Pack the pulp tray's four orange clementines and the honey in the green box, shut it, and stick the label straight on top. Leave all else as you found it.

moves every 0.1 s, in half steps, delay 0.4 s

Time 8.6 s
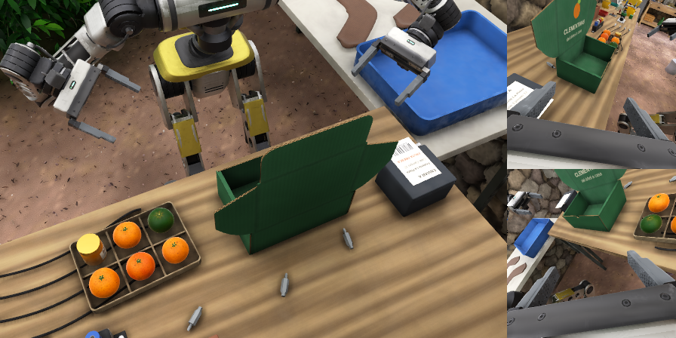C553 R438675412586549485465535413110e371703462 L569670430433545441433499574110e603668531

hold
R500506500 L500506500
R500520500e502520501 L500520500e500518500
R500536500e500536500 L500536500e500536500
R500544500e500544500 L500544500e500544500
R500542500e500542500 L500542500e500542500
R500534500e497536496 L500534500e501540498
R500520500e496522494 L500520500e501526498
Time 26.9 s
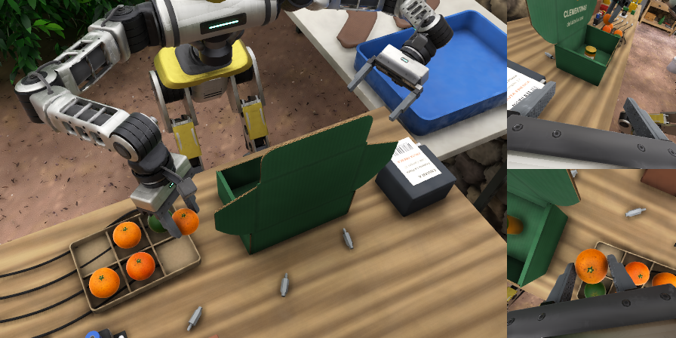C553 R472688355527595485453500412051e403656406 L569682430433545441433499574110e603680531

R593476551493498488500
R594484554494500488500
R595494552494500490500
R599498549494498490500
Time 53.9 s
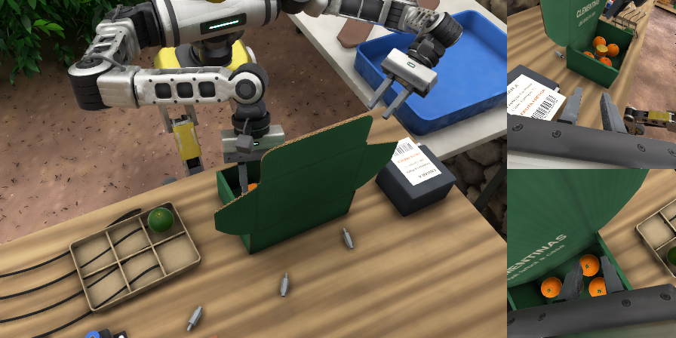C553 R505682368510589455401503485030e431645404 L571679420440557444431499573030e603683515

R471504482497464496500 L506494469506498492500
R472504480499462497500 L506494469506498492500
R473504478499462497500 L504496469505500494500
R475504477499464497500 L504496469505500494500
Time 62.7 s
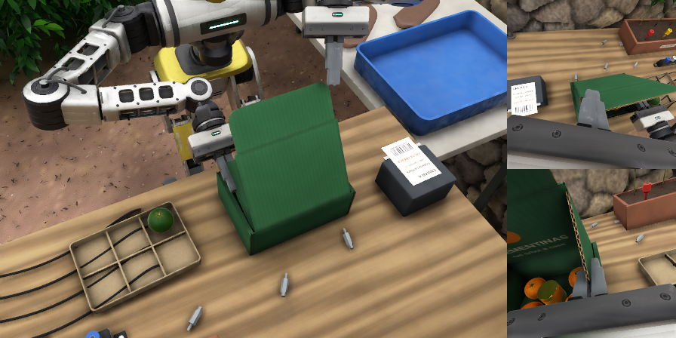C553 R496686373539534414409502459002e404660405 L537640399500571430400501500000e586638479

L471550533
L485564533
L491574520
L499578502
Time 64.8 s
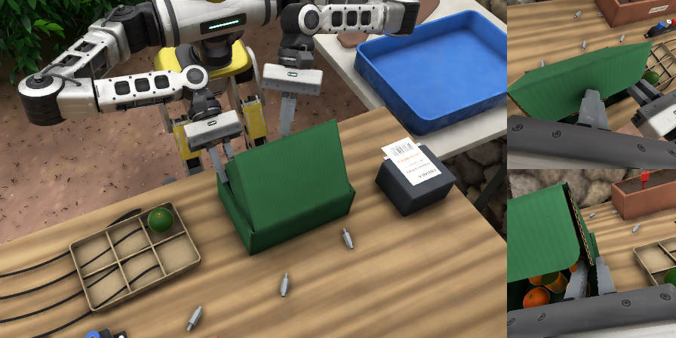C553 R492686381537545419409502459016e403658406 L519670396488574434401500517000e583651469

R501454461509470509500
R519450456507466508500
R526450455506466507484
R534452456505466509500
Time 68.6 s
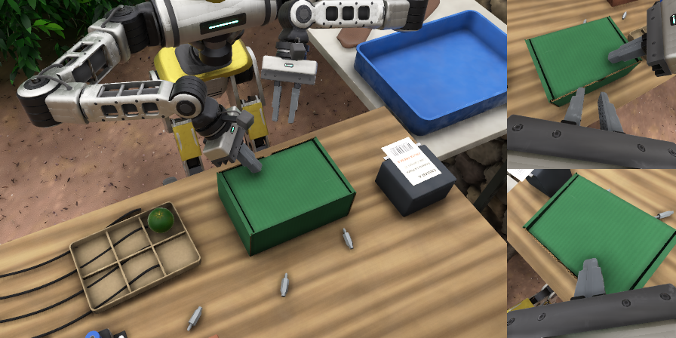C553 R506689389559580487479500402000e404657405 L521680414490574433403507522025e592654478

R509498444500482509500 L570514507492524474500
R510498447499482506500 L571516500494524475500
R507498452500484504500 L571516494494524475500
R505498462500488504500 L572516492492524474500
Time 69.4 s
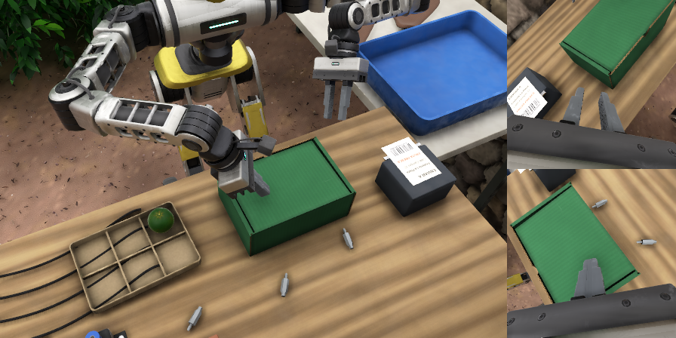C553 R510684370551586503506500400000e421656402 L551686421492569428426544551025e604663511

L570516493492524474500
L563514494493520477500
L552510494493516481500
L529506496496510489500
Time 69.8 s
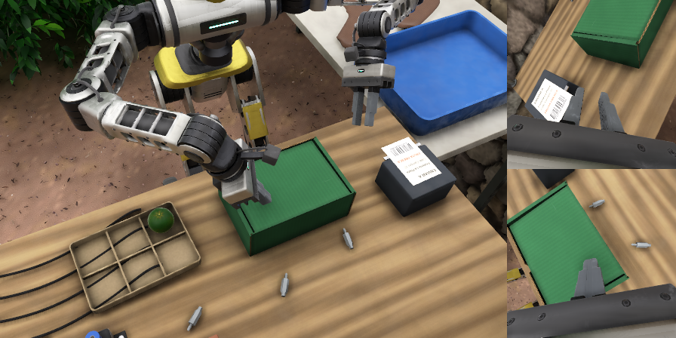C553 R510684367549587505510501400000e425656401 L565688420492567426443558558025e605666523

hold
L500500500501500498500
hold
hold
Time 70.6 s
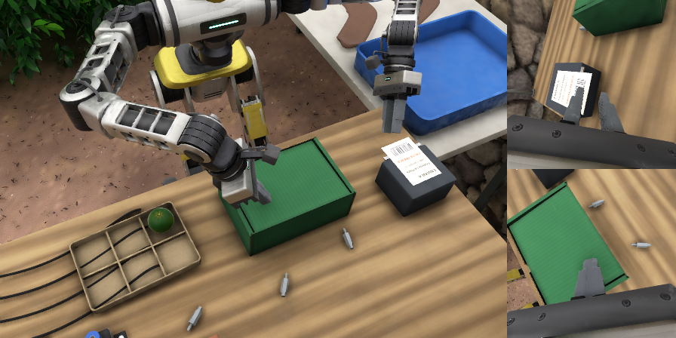C553 R510684367549587505509500400000e425656401 L582692418491564424468571563025e604668529

L511494477
L506490487
L506482492
L503478493
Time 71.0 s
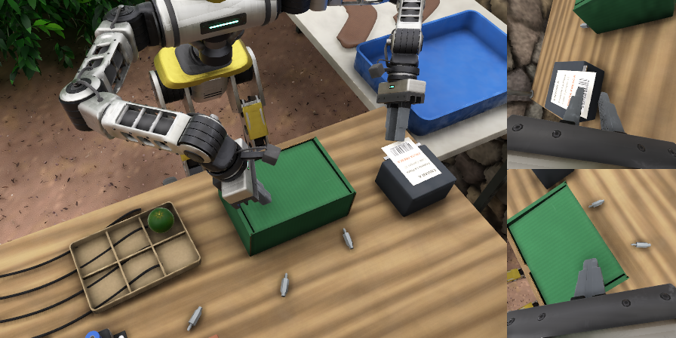C553 R510684366549587505509500400000e425656401 L584695413491564424469571564025e605668525

L500486496
hold
L500500500
L500500500500500500489
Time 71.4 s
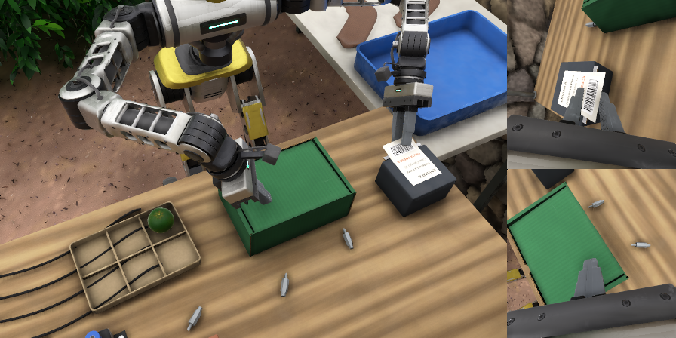C553 R510684366549587505509500400000e425655402 L586693410491564424469571563025e605667522

hold
hold
hold
L500500500500500500486
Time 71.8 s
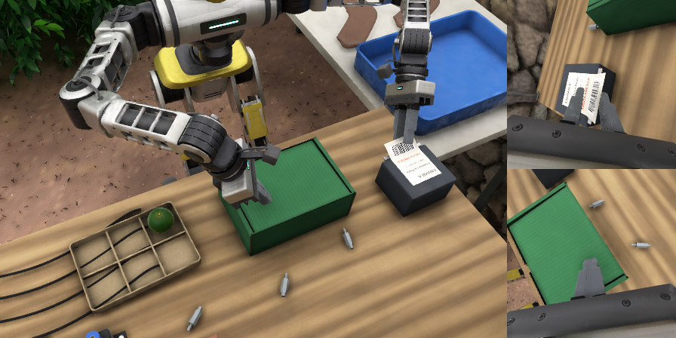C553 R510684366549587505509500400000e425655402 L586691409491564424469571563025e605667521

hold
L502496501
L504472497
L503444493
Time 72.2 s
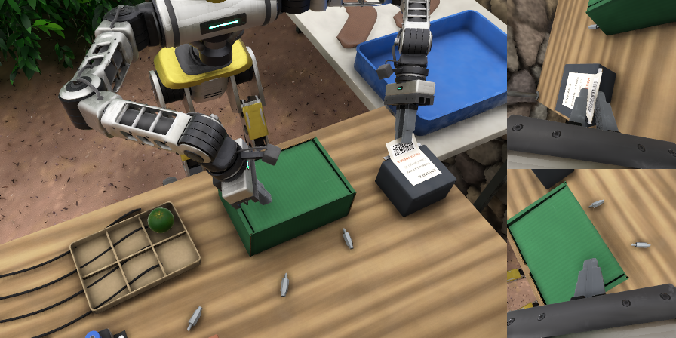C553 R510684366549587505509500400000e425655402 L586691409491564424469571563002e605666521

L506422487
L507412486
L506420487
L505438489
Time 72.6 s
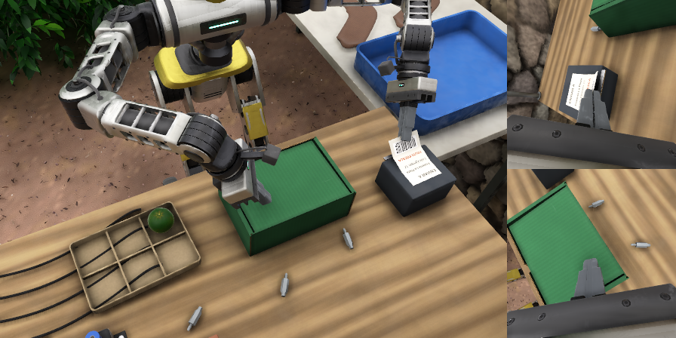C553 R510684366549587505509500400000e425655402 L586687409491564424469571563000e605666521

L503466495
L501488498
hold
hold
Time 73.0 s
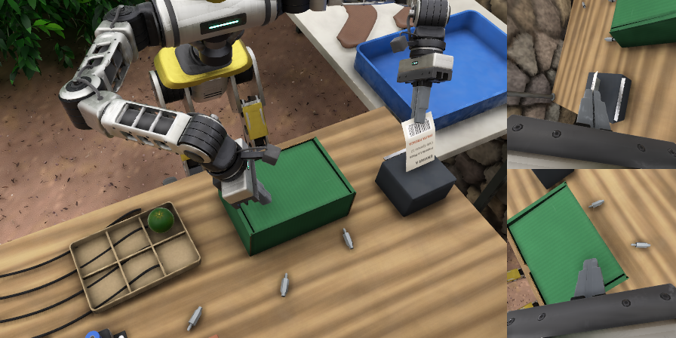C553 R510684366549587505509500400000e425655402 L588669406491564424469571564000e605662515

L471502491
L441502481
L420500473
L410500471e489480453
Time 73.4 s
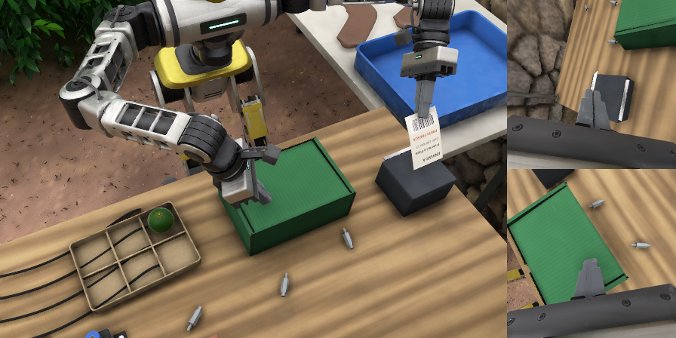C553 R510684366549587505509500400000e425655402 L588667406491564424469571563000e604660513

L404500470
L401498471
L403500472
L404500470
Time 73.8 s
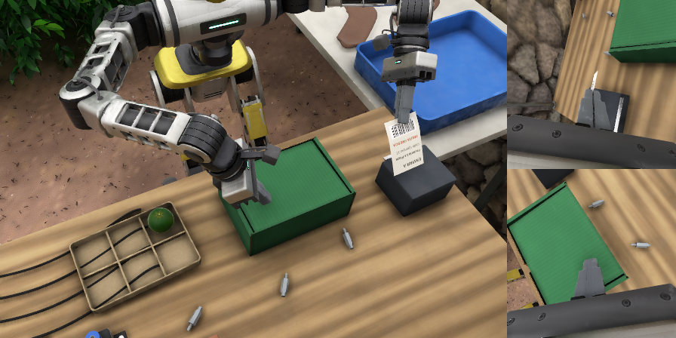C553 R510684366549587505509500400000e425655402 L575667401491564424469571563000e604659507

L404500470
L404500470
L405500471499502502500e455476437
L408502470
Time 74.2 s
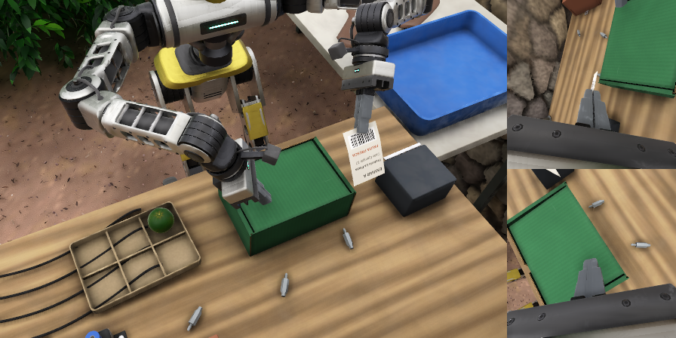C553 R510684366549587505509500400000e425655402 L553667394491564424469571563000e599654494

L423508477
L440520482
L461530495
L474538508
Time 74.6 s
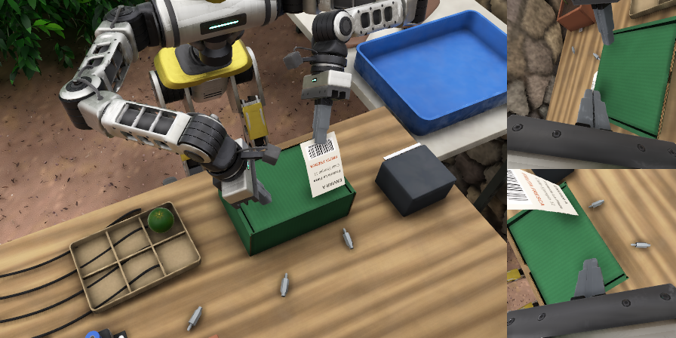C553 R510684366549587505509500400000e425655402 L532667387490564424469571564000e591650478

L484538519
R504500502 L487538523
R522500510 L490540522
R542502518 L491540518
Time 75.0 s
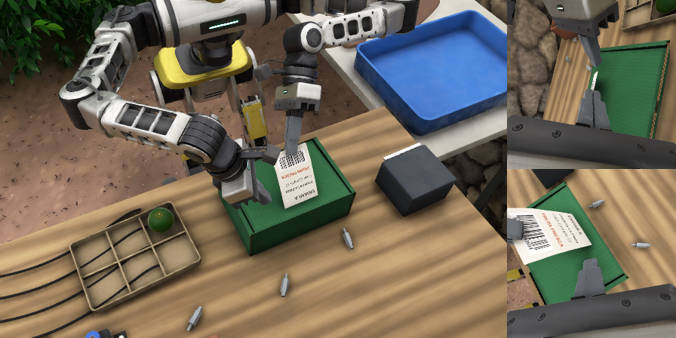C553 R510684366549587505509500400000e425655402 L520672384490564424469571564000e583649469

R560502526500498500500 L496540514
R568506530 L498538508
R554520526 L498524504
R533534514 L500508500
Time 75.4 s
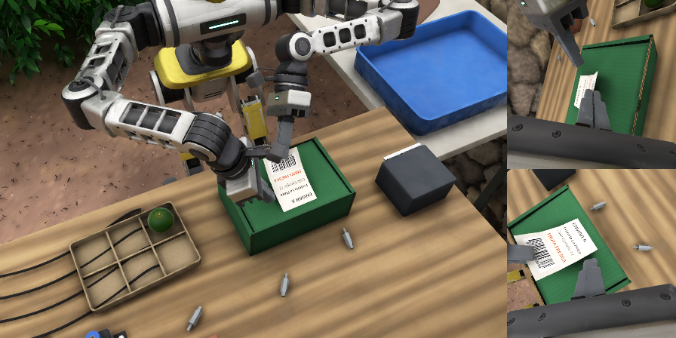C553 R514684368549587505509500400000e426655402 L517681389490564424469571563000e584653469

R515534505
R504526502 L500500500501500498512
R499514502
L500498500500500500500
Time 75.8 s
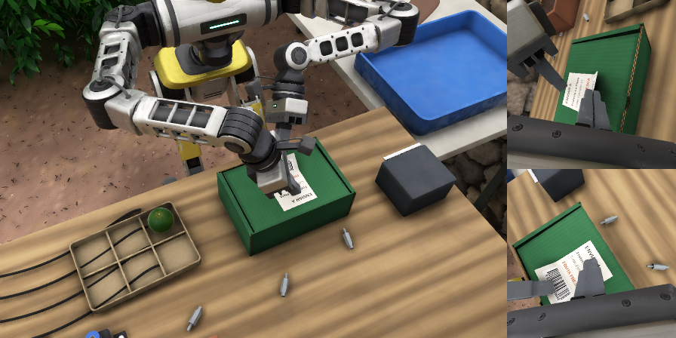C553 R526687374549587506510501401000e435655402 L517687390490564424469571563000e585656469

hold
hold
hold
R498508499 L504488515
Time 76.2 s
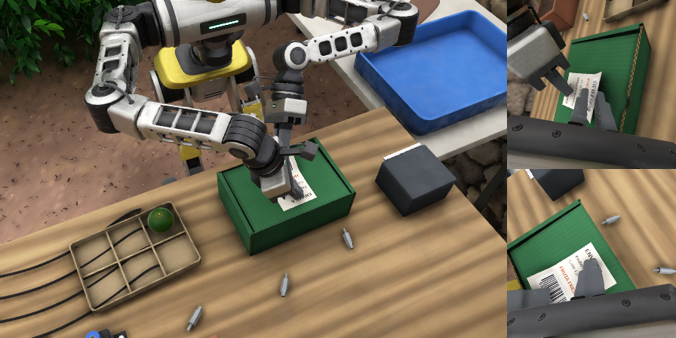C553 R527691374550587505510500401000e436657402 L517687390490564424469571564012e585656468

L505474531
L506462543e515472525
L509462546502498501538
L516466545502492505500
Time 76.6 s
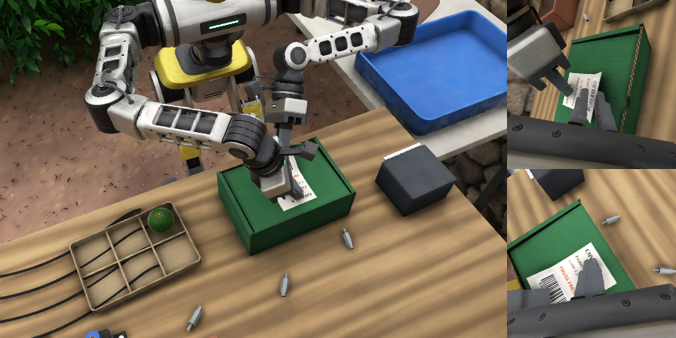C553 R527691374550586505510500401000e436658402 L517687391490564424469571564012e585656468

R497506501 L526474539504486511500
R495492506 L532480535507480514500
R490480515 L536484532508476515500
R483484536 L536484532509474518500
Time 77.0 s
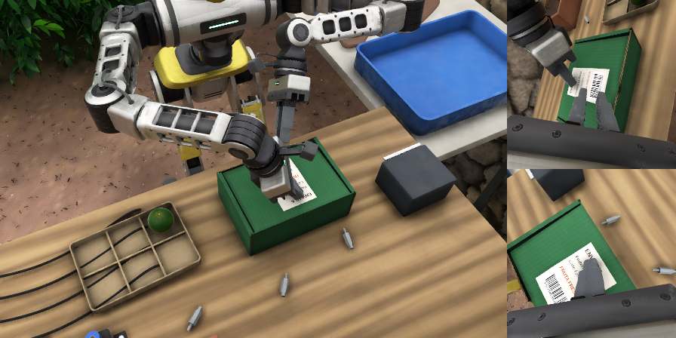C553 R527691374550586505510500401000e436657402 L519679400491564424468570563032e588651473

R476502551 L537486533509474518500
R482518533 L537486533508474517500
R495524511 L537486533508474517500
R501518503 L535486530508476517500
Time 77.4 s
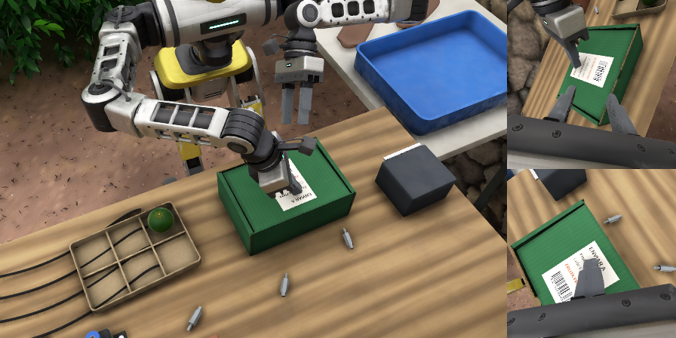C553 R526688377550587505510500401000e434656402 L526674408495567426451563560050e592650480

R499504502 L530488525507478514500
R497492507 L520494514505486509500
R492478516
R486482535 L500500500
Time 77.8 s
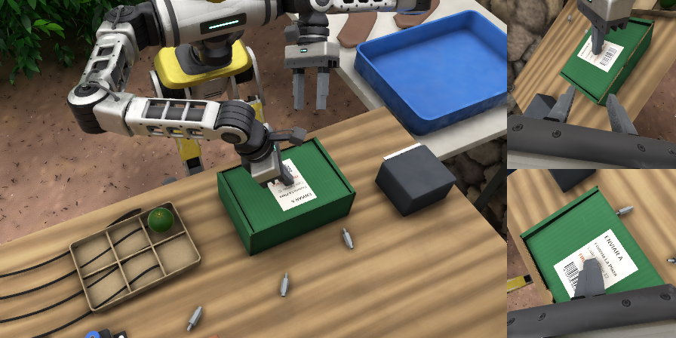C553 R523691383550587505510500401000e428657401 L534671416500571429432552551050e595649487

R477502549
R482518533
R495524511
R499518502
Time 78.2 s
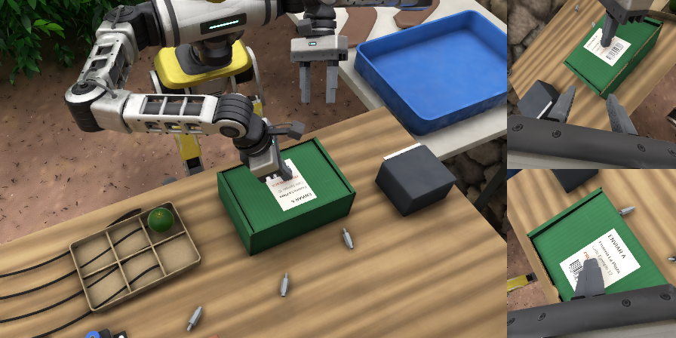C553 R521688385549587505510500401000e427656401 L537670419502573431425546547050e597649490

R500506500
hold
hold
R497480501
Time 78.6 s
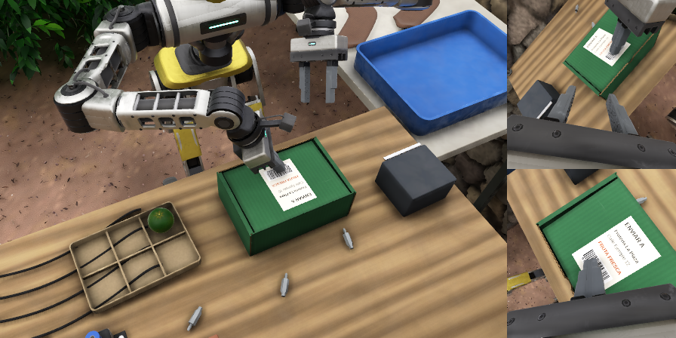C553 R519692391550587505510500401000e422657401 L537670419502573431425546547050e597649490

R490454502499502502540
R466444502499512502540e475462510
R441452503500524504540 Le500494504
R425458504501532507517
R422462505501532507500
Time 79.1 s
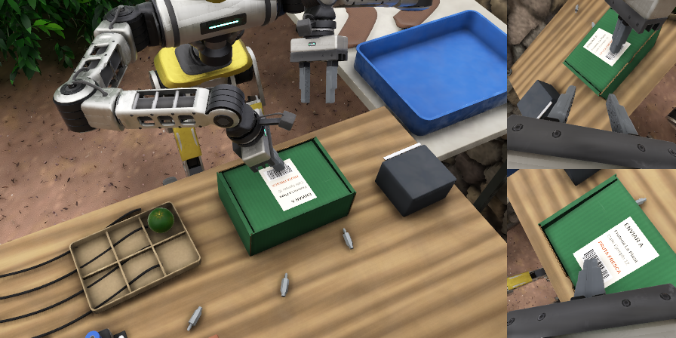C553 R518689391549587505510500401000e422657402 L537670418502573431425546547050e597649490

R420464504501532507500
R422464505501532507500
R436470505502526505500
R452478504502518505500
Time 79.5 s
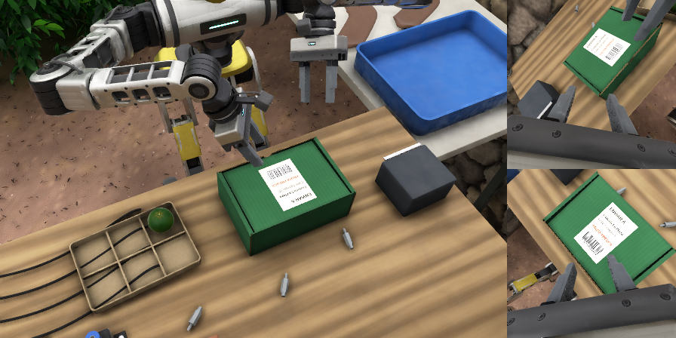C553 R505678392546589496491500400050e412649405 L537670419502572431425546547050e597648491

R474488503501510503500
R493496501
hold
hold
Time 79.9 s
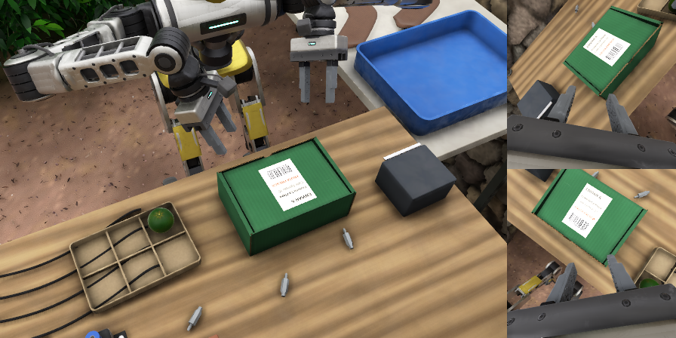C553 R489671393541590487470500405050e401646409 L537670419502573431425546547050e597648491

hold
R500500500
hold
hold
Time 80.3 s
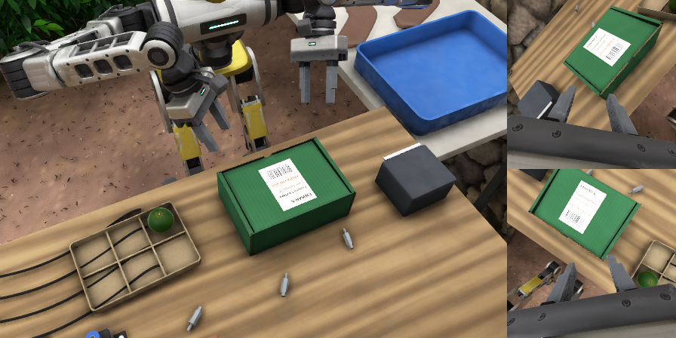C553 R487670393540591486467500406050e398645410 L537670419502573431425546547050e597648491

hold
hold
hold
hold
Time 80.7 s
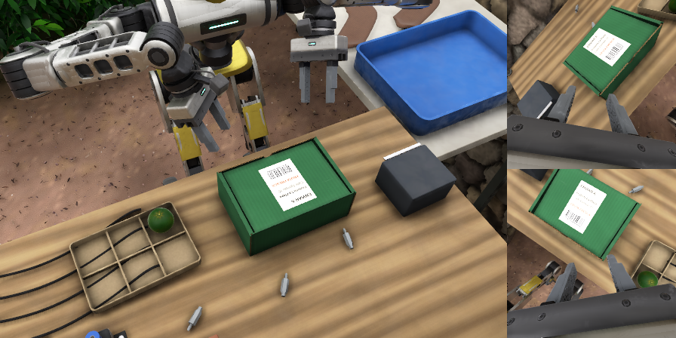C553 R487670393540591486467500405050e398645410 L537670419502573431425546547050e597648491

hold
hold
hold
hold
